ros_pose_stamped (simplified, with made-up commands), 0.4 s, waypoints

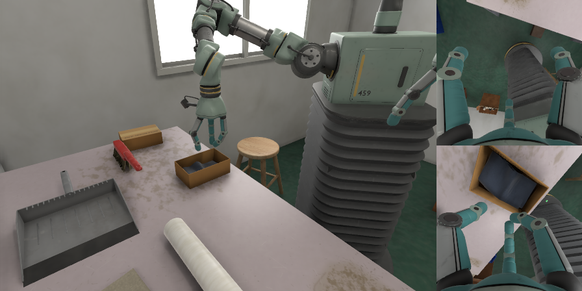R 257 -506 130, 0 0 -100, -71 71 0, 31, tips 0 -51 147, 9 5 147, -8 5 147. L 452 -30 301, 0 0 -100, 0 -100 0, 142, tips 0 82 147, 71 -41 147, -71 -41 147. Camera 940 -355 480, -87 -17 -46, -18 98 -2
right_pose: {position: {x: 0.2571, y: -0.5057, z: 0.1302}, orientation: {x: 0.383, y: -0.924, z: 0.000, w: 0.000}}
right_gripper: {position: 0.0307}
right_thumb: {thumb_x: 0.0000, thumb_y: -0.0507, thumb_z: 0.1471}
right_index: {index_x: 0.0085, index_y: 0.0048, index_z: 0.1466}
right_middle: {middle_x: -0.0083, middle_y: 0.0047, middle_z: 0.1466}
left_pose: {position: {x: 0.4519, y: -0.0296, z: 0.3011}, orientation: {x: -1.000, y: -0.001, z: 0.001, w: 0.001}}
left_gripper: {position: 0.1421}
left_thumb: {thumb_x: 0.0000, thumb_y: 0.0820, thumb_z: 0.1466}
left_index: {index_x: 0.0711, index_y: -0.0410, index_z: 0.1465}
left_middle: {middle_x: -0.0711, middle_y: -0.0410, middle_z: 0.1465}

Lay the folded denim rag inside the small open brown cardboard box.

right_pose: {position: {x: 0.2699, y: -0.4968, z: 0.1593}, orientation: {x: 0.383, y: -0.924, z: 0.000, w: 0.000}}
right_gripper: {position: 0.0855}
right_thumb: {thumb_x: 0.0000, thumb_y: -0.0533, thumb_z: 0.1472}
right_index: {index_x: 0.0458, index_y: 0.0263, index_z: 0.1470}
right_middle: {middle_x: -0.0454, middle_y: 0.0262, middle_z: 0.1470}
left_pose: {position: {x: 0.4518, y: -0.0294, z: 0.3012}, orientation: {x: -1.000, y: 0.000, z: 0.000, w: 0.000}}
